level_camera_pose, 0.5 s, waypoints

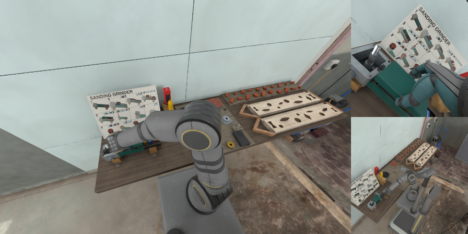R -247 561 303, -1 100 0, -27 0 96, 54, tips 13 5 104, 17 72 105, 4 72 105. Base. Camera 676, 0 76 65, 100 0 0
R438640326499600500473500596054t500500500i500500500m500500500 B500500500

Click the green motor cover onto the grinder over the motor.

R438644325499600500473499596039t502530495i500481498m500489498
